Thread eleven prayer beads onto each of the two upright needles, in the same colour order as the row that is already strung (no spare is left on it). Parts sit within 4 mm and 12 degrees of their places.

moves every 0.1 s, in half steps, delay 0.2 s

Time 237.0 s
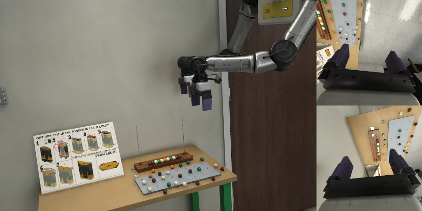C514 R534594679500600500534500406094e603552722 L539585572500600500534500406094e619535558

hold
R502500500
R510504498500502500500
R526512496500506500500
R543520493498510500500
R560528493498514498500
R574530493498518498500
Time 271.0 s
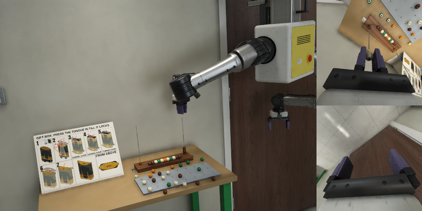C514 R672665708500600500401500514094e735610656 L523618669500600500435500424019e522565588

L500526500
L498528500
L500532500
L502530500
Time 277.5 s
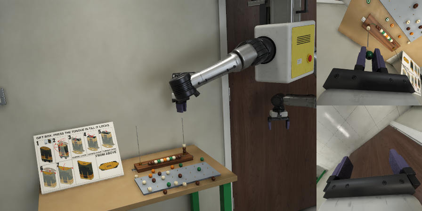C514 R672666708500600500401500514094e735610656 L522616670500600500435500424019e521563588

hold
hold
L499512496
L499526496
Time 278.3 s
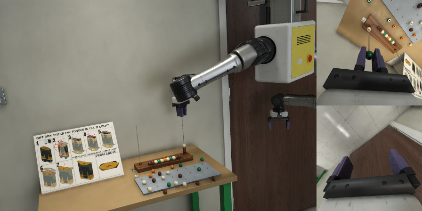C514 R672665708500600500401500514094e735610656 L522622669500600500435500424019e522566588

L500532500
L500530500
L500520500
hold
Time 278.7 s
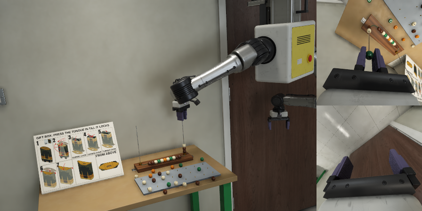C514 R672665708500600500401500514094e735610656 L522628670500600500435500424019e523568589

hold
hold
L500500500500500500510
L500500500500500500508
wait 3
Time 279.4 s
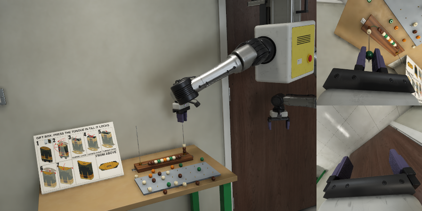C514 R672665708500600500401500514094e735610656 L522629670500600500435500424025e523569589

hold
L507498495500500500507
L518498485
L532498469
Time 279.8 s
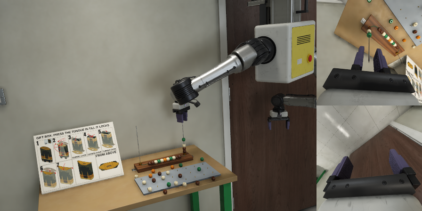C514 R672665708500600500401500514094e735610656 L523628669500600500435500424027e523569589

L545500451500502500500
L531514435500508500500
L492538422500514500500
L459554419500518498500
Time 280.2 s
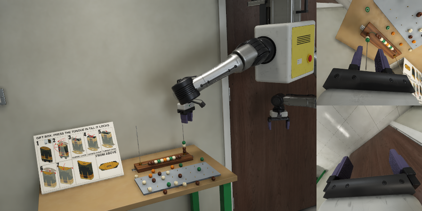C514 R672665708500600500401500514094e735610656 L530629660500600500433500426034e525566580

L445558419500520500500
L442560422500520500500
L440560424500520500500
L440560426500520500500
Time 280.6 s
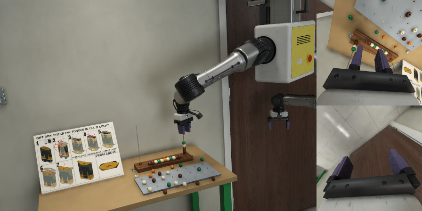C514 R672665708500600500401500514094e735610656 L520641643500600500423500436034e528561569

L440560426500520500500
L441564428500520500500
L441566430500520502500e502506500
L448566437500518502500
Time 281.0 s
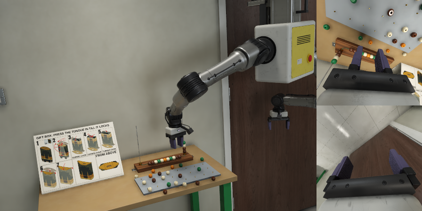C514 R672665708500600500401500514094e735610656 L507654627501600500415501448034e530561565

L455564446500516502500
L470558460500512500500
L482546476
L491530491
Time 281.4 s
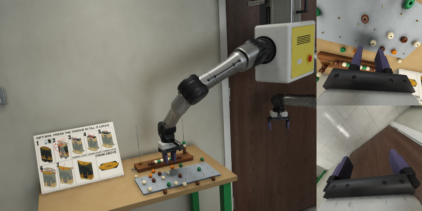C514 R672665708500600500401500514094e735610656 L498668615500600500409500458034e530565566

hold
hold
hold
L500510500
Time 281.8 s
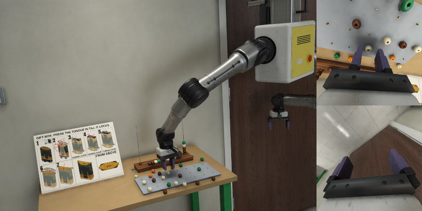C514 R672665708500600500401500514094e735610656 L497672614500600500409500459034e531567568

L500520500
L500534502
L498540502500500500482
L500538502
L500526502
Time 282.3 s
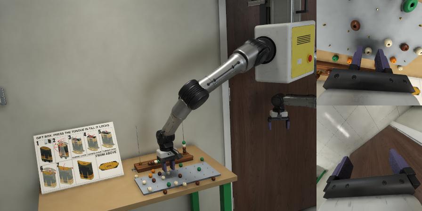C514 R672665708500600500401500514094e735610656 L497678614500600500409500459034e531572571

L500512500
L500504500
hold
hold
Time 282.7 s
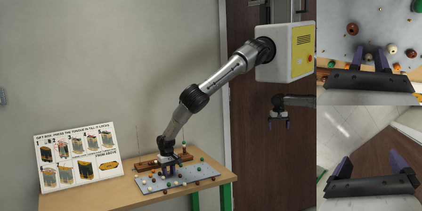C514 R672665708500600500401500514094e735610656 L497682615500600501409500459024e532574572

hold
L500498500498500500496
L500484500
L500466502500500500500
L501442506502498500500
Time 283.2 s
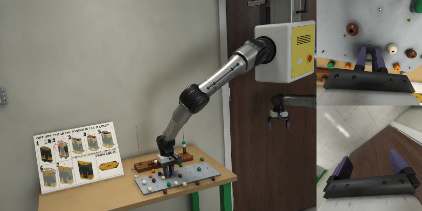C514 R672665708500600500401500514094e735610656 L497681615500600500409500459019e531574572

L506424513500494500500
L515412532500488500500
L526410551500484500500
L531410560500484498500
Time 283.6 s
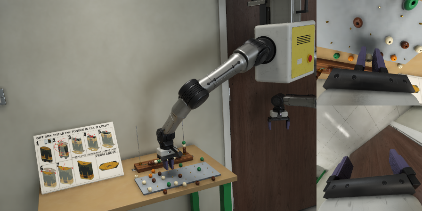C514 R672666707500600500401500514094e735610656 L498668617500600500410500456019e530564566

L534410562500484498500
L532410564500482500500
L532412564500482500500
L534412566500482498500e488482512
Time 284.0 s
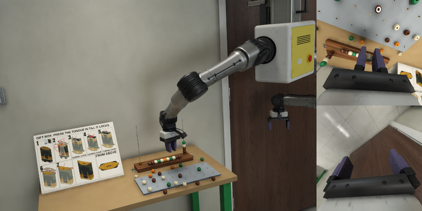C514 R672665708500600500401500514094e735610656 L504649629500600500416500445019e529558565

L534414566500484498500
L535416568500484500500
L535418570500482500500
L537420573500482498500
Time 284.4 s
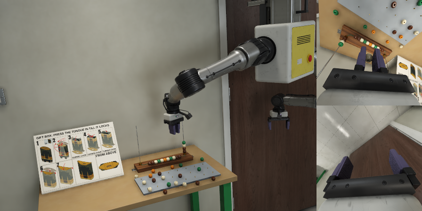C514 R672665708500600500401500514094e735610656 L511630643500600500424500435019e526556568

L540430577500484498500
L540454577500488500500
L539482573500492500500
L528506552
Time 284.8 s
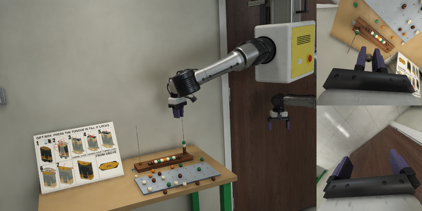C514 R672665708500600500401500514094e735610656 L519614658500600500432500426019e522559579

L515520530502498500500
L506516511
hold
hold
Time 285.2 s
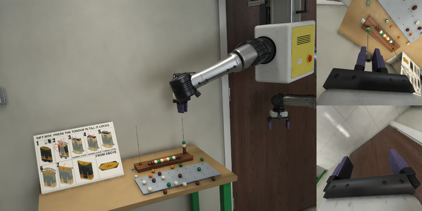C514 R672665708500600500401500514094e735610656 L524616668500600500435500424019e521564587

L500514500
L500528500
L500530502
L500526502
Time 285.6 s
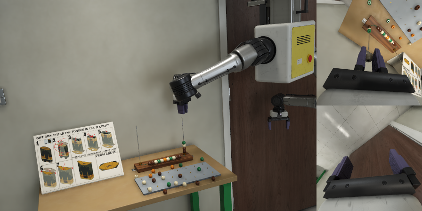C514 R672665708500600500401500514094e735610656 L524618668500600500435500424019e522565587

L498526500
L500528500e501504504
L500530500
L498530500
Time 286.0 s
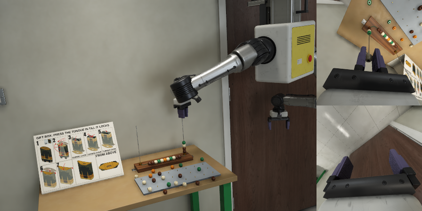C514 R672665707500600500401500514094e735610656 L524624668500600500435500424019e522567587

L500520500
hold
hold
L500500500498500500510
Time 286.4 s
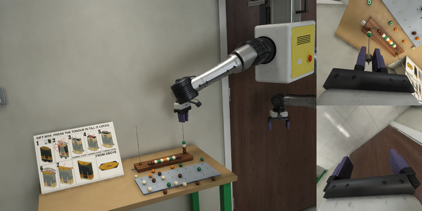C514 R672665708500600500401500514094e735610656 L524629668500600501435500424019e523568588

L500500500500500500508
L500500502500500500500
hold
L502498500500500500506
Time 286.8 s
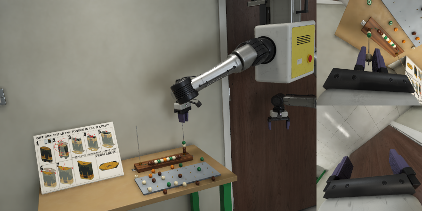C514 R672665708500600500401500514094e735610656 L524629668500600500435500424028e523568588

L509498491
L521498481
L537498466500502500500
L541500453500504500500
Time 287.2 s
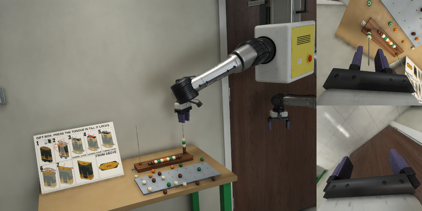C514 R672665708500600500401500514094e735610656 L526628667500600500435500424034e523568586

L507514442500510500500
L464530437500516500500
L432538440500520500500
L421542447500520500500
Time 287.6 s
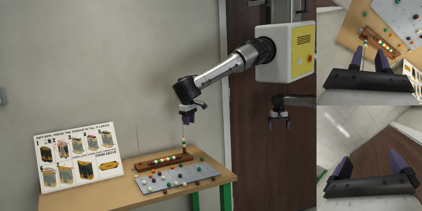C514 R672665708500600500401500514094e735610656 L526632654500600500428500430034e525564576

L420550453500520500500
L427558459500520500500
L438572465500520500500
L449582473500520500500
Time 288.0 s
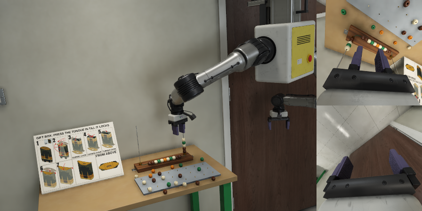C514 R672665708500600500401500514094e735610656 L511642645500600500420500440034e527562572

L462592479500520500500e502534526
L474596486500520502500e503538530
L483590493500518502500
L491578495500514502500
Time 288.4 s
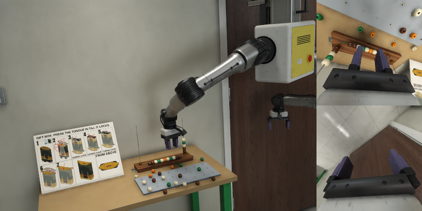C514 R672665708500600500401500514094e735610656 L503660640501600500412501453034e527569576

L498558498500508500500
L500538500
L498518502
L500506500
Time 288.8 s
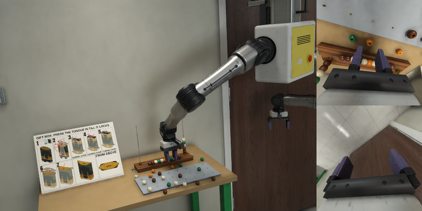C514 R672665708500600500401500514094e735610656 L502673639501600500409501459034e529576581

hold
hold
L503508495
L505516491
L505532491
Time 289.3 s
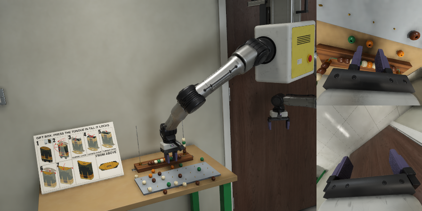C514 R672665708500600500401500514094e735610656 L502674639500600500409501459034e529577581

L502542498500500502481
L502542502
L500530502
L500514500
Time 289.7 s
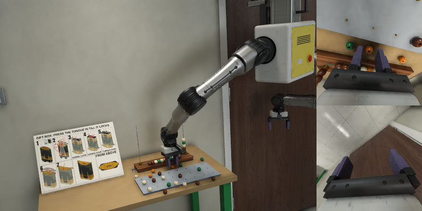C514 R672665708500600500401500514094e735610656 L502681638500600500409500459034e530581584

hold
L500500500
hold
hold
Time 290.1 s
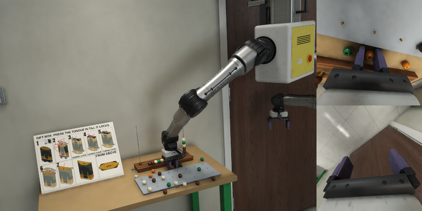C514 R672665708500600500401500514094e735610656 L502684638500600500409500459019e531583585

L500498500
L500488500
L498472500
L498448502500498500500
L501430504500494498500
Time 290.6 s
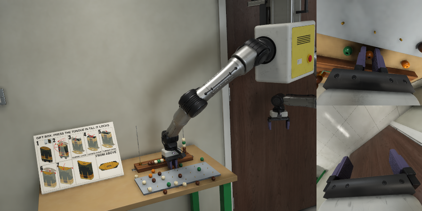C514 R672665708500600500401500514094e735610656 L503683638500600500409500459019e530581583

L508416513500488498500
L515408522500484500500
L519402530500484500500e485452482
L519402530500484498500
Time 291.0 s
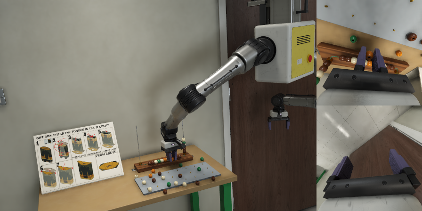C514 R672666708500600500401500514094e735610656 L503667640500600500412500453019e528572577

L519404530500482498500
L521404531500482500500
L523404533500482500500
L522404535500482498500
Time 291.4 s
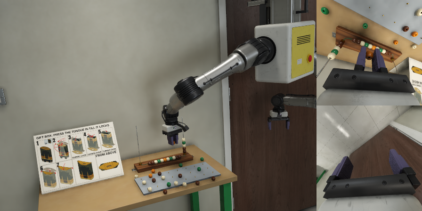C514 R672666708500600500401500514094e735610656 L507646646500600500418500442019e526564574

L522406537500482498500
L524408541500482498500
L530414548500484500500
L534426553500484500500
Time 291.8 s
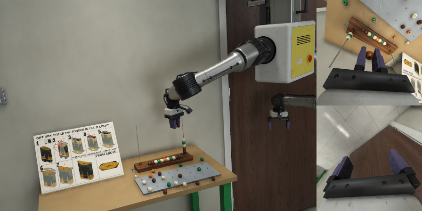C514 R672665708500600500401500514094e735610656 L513624655500600501428500431019e524559576

L539456559500488500500
L537486559500492498500e488518554
L527510544e492516544
L516520524500498500500
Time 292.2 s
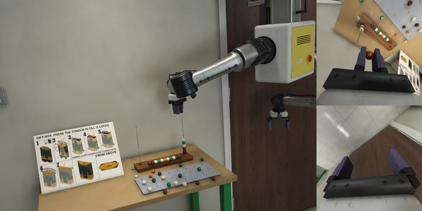C514 R672666708500600500401500514094e735610656 L519613665500600500434500425019e521561585

L507516507
hold
hold
hold
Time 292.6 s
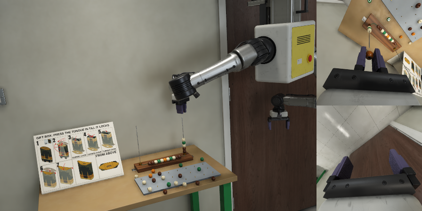C514 R672666708500600500401500514094e735610656 L522616670500600500435500424019e521563588

L500514500
L500526500
L500528500
L500524498
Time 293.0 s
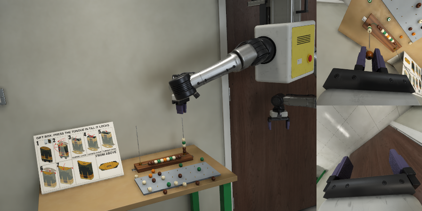C514 R672665708500600500401500514094e735610656 L522618670500600500435500424019e521564588

L500524498
L500528500
L500532500
L500530500
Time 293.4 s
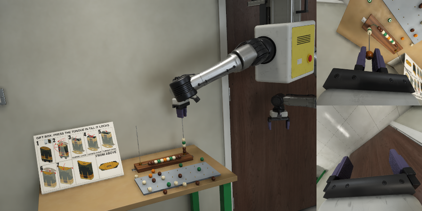C514 R672665708500600500401500514094e735610656 L522623670500600500435500424019e522566589

L500518500
hold
hold
L500500500
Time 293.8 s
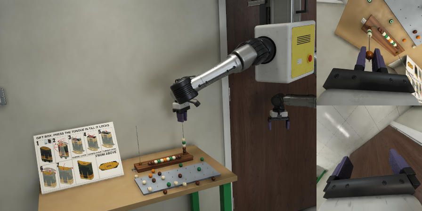C514 R672665708500600500401500514094e735610656 L522628670500600500435500424019e522568589

L500500500500500500510
L500500500500500500508
hold
hold
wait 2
